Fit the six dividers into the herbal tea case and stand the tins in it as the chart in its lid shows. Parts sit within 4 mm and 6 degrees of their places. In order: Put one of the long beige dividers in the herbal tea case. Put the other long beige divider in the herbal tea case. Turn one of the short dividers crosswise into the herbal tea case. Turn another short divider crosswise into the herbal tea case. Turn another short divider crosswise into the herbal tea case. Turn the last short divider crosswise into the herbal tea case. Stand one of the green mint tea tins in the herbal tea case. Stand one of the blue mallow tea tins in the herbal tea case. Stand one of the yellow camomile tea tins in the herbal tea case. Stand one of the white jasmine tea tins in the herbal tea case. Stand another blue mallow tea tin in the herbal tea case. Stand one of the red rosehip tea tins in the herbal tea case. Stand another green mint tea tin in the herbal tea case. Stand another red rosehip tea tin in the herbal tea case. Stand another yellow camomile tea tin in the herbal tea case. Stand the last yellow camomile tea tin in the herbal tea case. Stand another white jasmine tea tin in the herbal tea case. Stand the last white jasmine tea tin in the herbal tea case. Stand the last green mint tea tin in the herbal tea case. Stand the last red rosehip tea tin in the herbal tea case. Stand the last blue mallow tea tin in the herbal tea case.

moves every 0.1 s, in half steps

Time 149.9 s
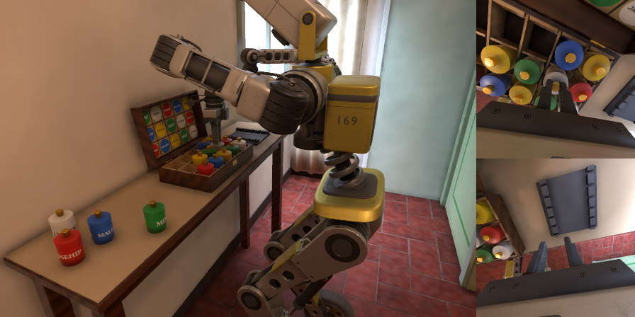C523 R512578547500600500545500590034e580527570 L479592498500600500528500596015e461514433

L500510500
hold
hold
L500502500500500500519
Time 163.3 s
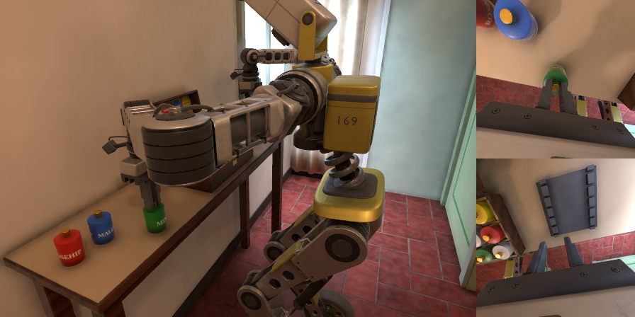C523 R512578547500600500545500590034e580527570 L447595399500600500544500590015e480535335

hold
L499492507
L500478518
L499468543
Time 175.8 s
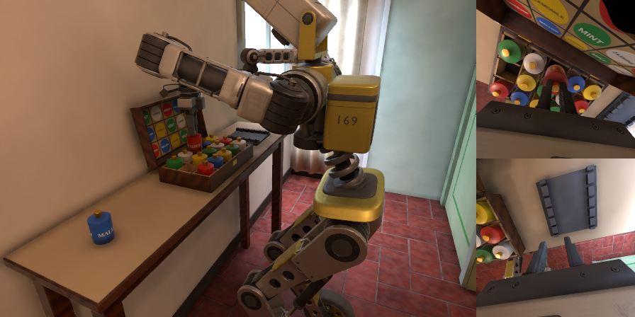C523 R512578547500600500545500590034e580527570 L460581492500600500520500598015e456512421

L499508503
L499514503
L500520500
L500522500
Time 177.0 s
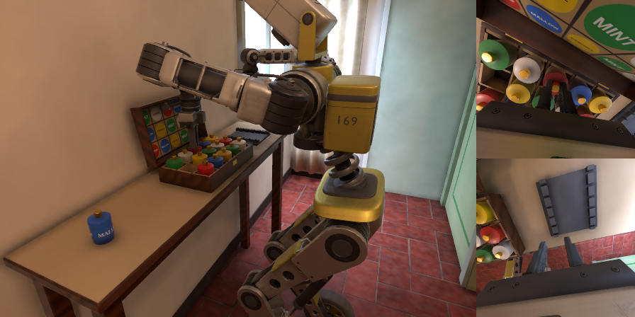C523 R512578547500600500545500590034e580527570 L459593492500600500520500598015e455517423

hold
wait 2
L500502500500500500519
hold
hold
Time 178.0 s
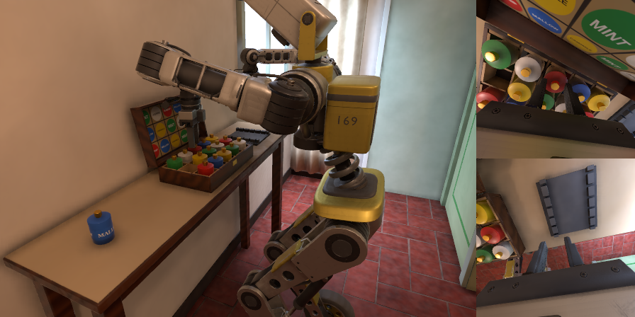C523 R512578547500600500545500590034e580527570 L459590492500600500520500598034e455516423

L480452452500502500500
L470466426
L464486411500502500500
L461500403500502500500e488494405
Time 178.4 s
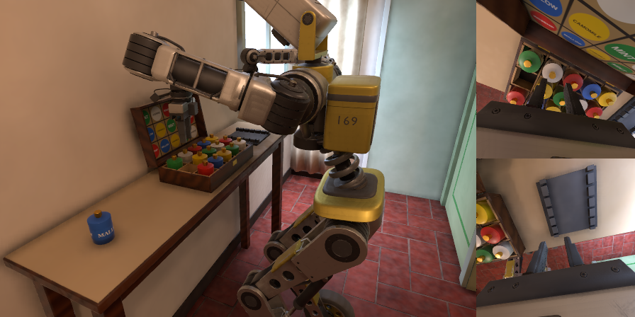C523 R512578547500600500545500590034e580527570 L454583478500600500521500598034e452512407

L460506402e495498404
L462504401500502500500e499504404
L462504401e504510406
L459504400498502501500e512510407
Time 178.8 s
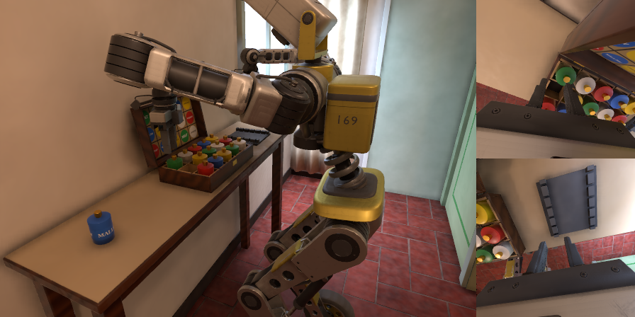C523 R512578547500600500545500590034e580527570 L445583457500600501523499597034e452513386

L460504402497504499500
L460504402
L460504402500502500500
L462504401
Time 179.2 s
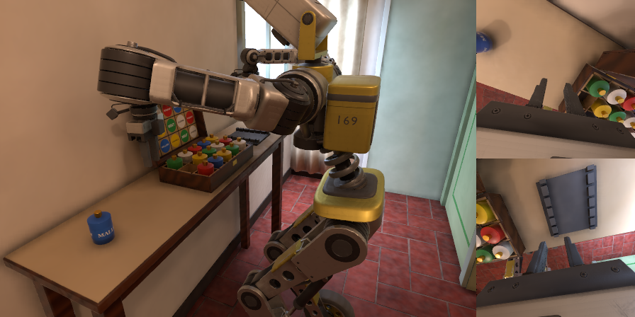C523 R512578547500600500545500590034e580527570 L437584435500600501525499597034e456517367

L462504401498502501500e533522428
L460504402498502501500e535520436
L460502402500502500500e536522442
L460502402500502500500
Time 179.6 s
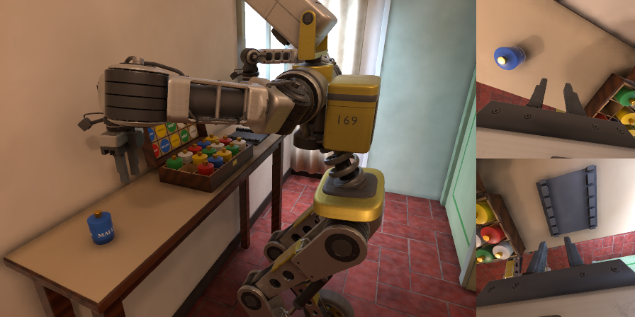C523 R512578547500600500545500590034e580527570 L428585414500600501526499596034e464522352

L460504402498502501500
L462506407498502501500
L466508414
L475514436500502500500
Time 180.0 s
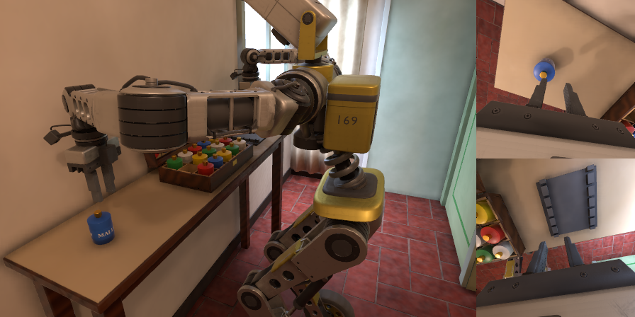C523 R512578547500600500545500590034e580527570 L420586394500600501528500596034e471528343

L487522469
L496522491
L499512498498500501500
hold
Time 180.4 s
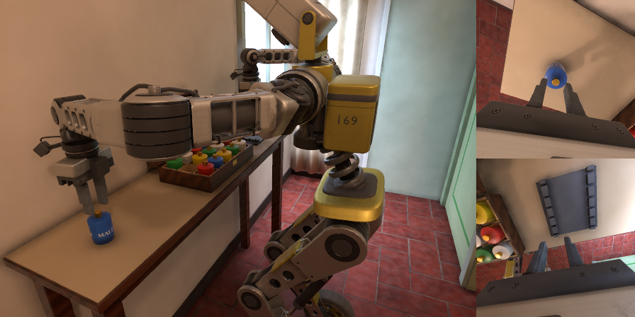C523 R512578547500600500545500590034e580527570 L418590390500600500529500596034e472530341

hold
hold
hold
L498508501
L498518501
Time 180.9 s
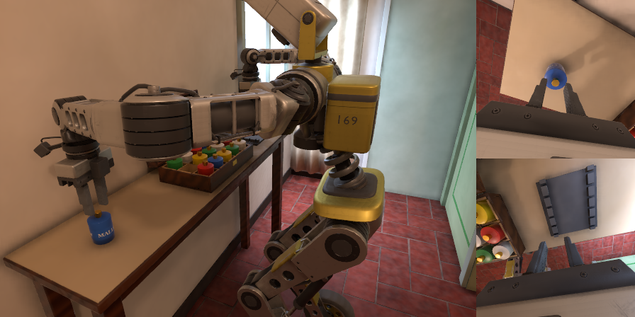C523 R512578547500600500545500590034e580527570 L418591390500600500528500596034e472530342

L498524501
L498522501
L498514501
L500506500
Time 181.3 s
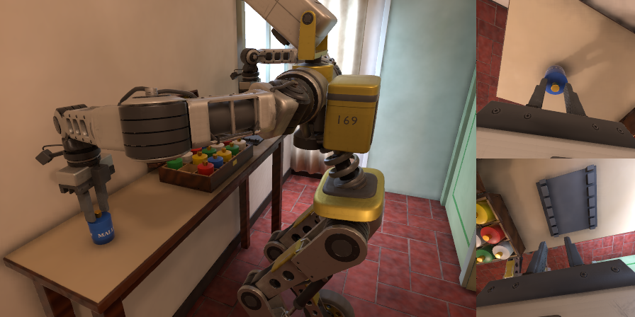C523 R512578547500600500545500590034e580527570 L418595390500600500528500596034e471530342

hold
hold
L500500500500500500466
hold
hold
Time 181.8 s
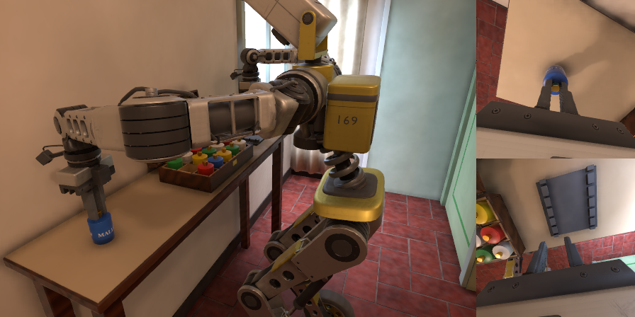C523 R512578547500600500545500590034e580527570 L418595390500600500528500596015e471531342

hold
L501498502
L510490515
L519482533
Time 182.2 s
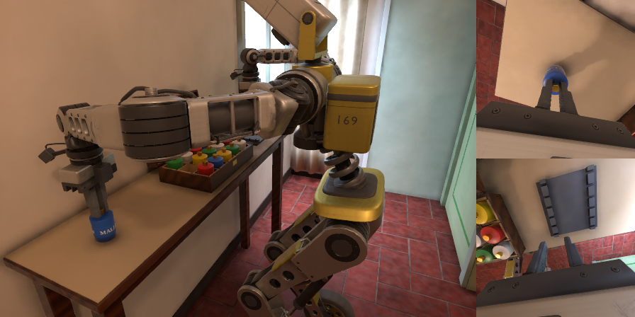C523 R512578547500600500545500590034e580527570 L419594391500600500528500596015e471530342

L532476555
L545472576
L552472586
L554472589
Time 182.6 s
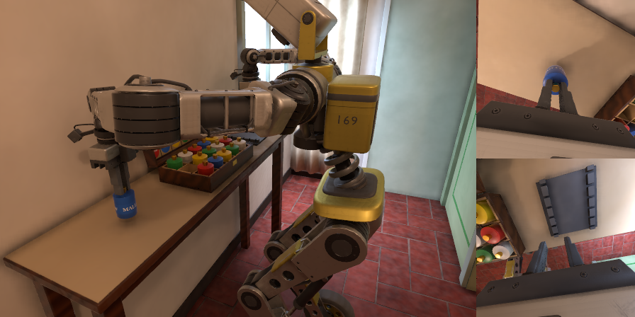C523 R512578547500600500545500590034e580527570 L429588408499600500528500596015e468527346

L554474589
L555472591e468464552
L555472591
L554472589
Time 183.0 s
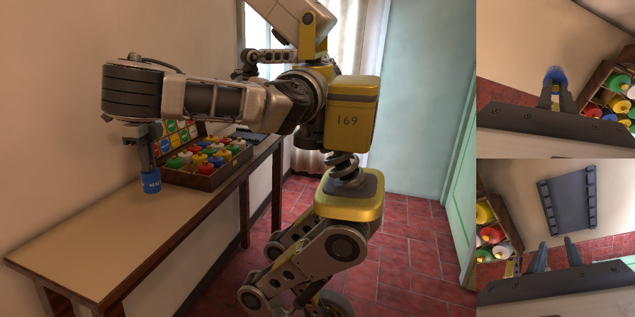C523 R512578547500600500545500590034e580527570 L441582428500600500528500596015e461520357

L554474589
L554474589
L555476591e479464582
L554480589e483464587
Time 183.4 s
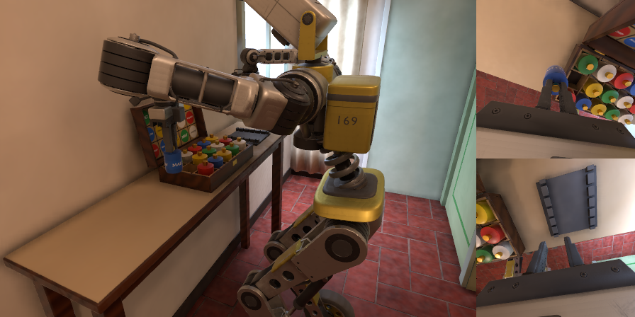C523 R512578547500600500545500590034e580527570 L452577447500600500528500596015e455514373

L551490584e487474585
L543504572e490486574
L526518543
L509526513
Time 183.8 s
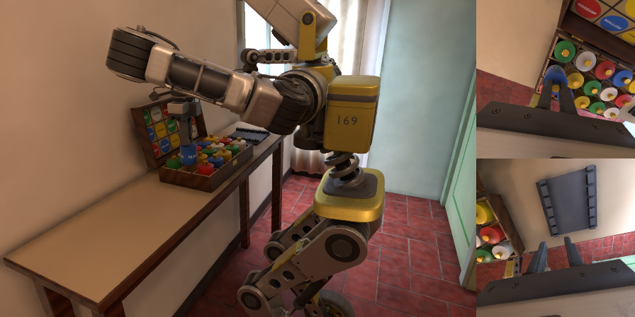C523 R512578547500600500545500590034e580527570 L460579460500600500528500596015e453510389

L500522500
L497512499
hold
hold
hold
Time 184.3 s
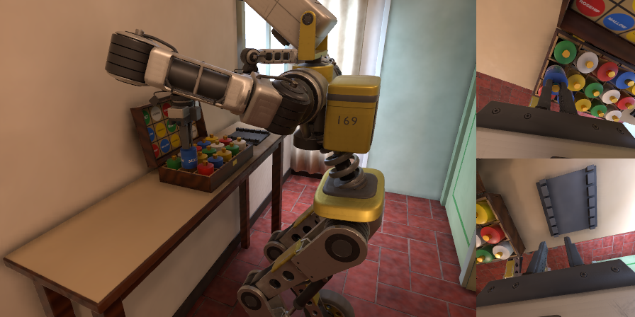C523 R512578547500600500545500590034e580527570 L460581460500600500528500596015e452512389

L500504500
L498508501
L500514500
L500520500
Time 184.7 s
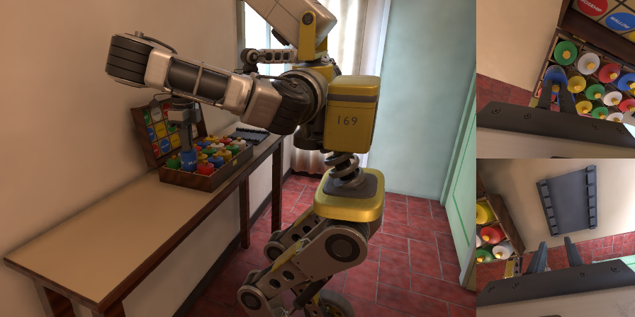C523 R512578547500600500545500590034e580527570 L459583460500600500528500596015e452512390

L500522500
L500522500
L500520500
L500520500
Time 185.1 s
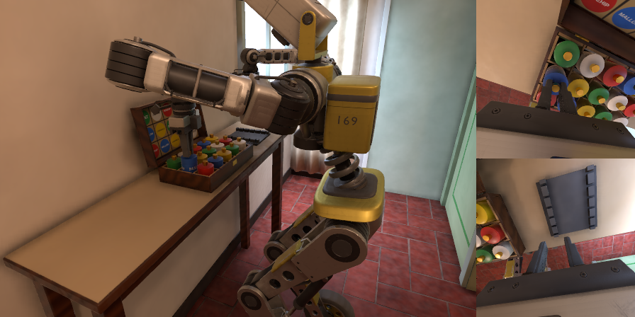C523 R512578547500600500545500590034e580527570 L459588460500600500528500596015e451515390

L500520500
L500520500
L500520500
L500516500
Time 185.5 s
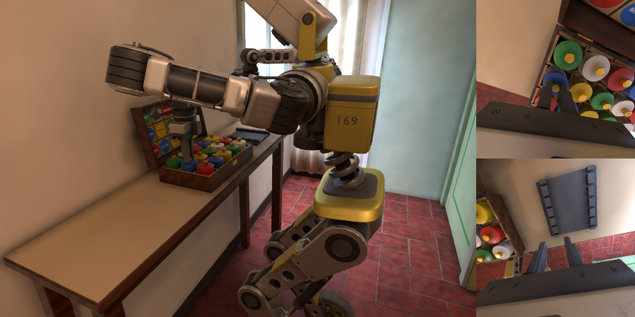C523 R512578547500600500545500590034e580527570 L459593460500600500528500596015e450517391

L500510500
hold
hold
L500502500500500500519
hold
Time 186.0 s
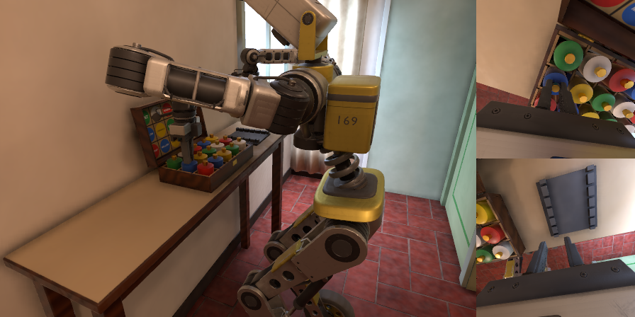C523 R512578547500600500545500590034e580527570 L459593460500600500529500596019e450517391

hold
hold
L500488500
L500468500
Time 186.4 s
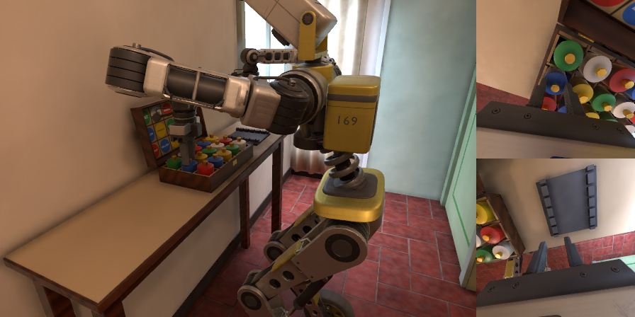C523 R512578547500600500545500590034e580527570 L459593460500600500529500596034e450517391

L498446492e511472481
L493428477500504500500e515466463
L486428453500506500500e518474442
L479444432500508500500e521490420
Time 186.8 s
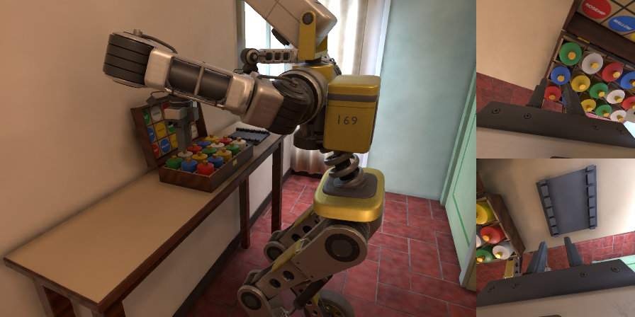C523 R512578547500600500545500590034e580527570 L458579455499600501531500595034e453511383

L476466416499510498500e524506410
L474482408499512498500e528518408
L470494405498512501500e532526408
L470500405498510501500e535534413
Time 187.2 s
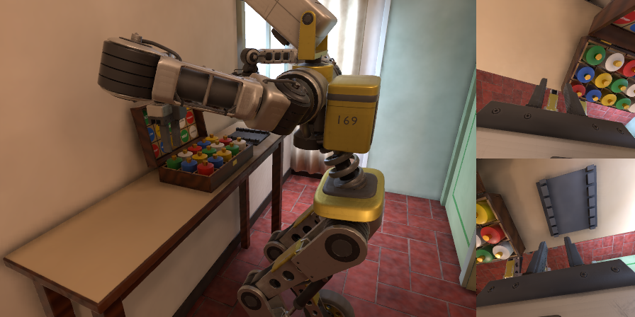C523 R512578547500600500545500590034e580527570 L452574435500600501538499592034e459515363

L472504409499510498500e538536420
L477506418500510500500e538534434
L484512441498508501500e529526454
L490520471
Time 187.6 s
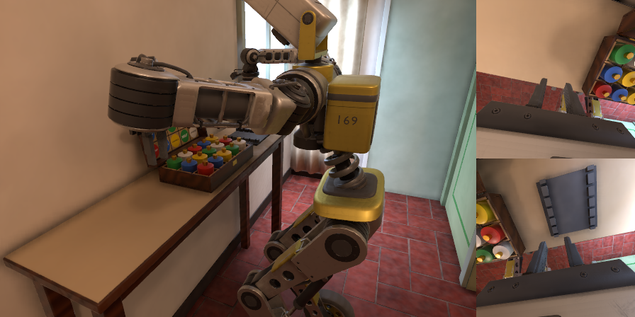C523 R512578547500600500545500590034e580527570 L447575418500600501545499589034e467522349

L496520491
hold
hold
L501500502
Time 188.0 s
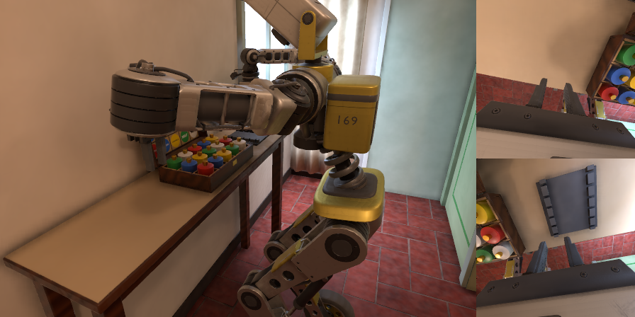C523 R512578547500600500545500590034e580527570 L447578417500600500545500589034e467523348

hold
hold
hold
hold
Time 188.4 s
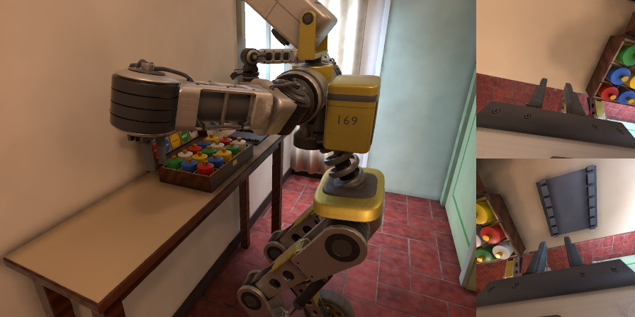C523 R512578547500600500545500590034e580527570 L447578417500600500545500589034e467523348

hold
hold
hold
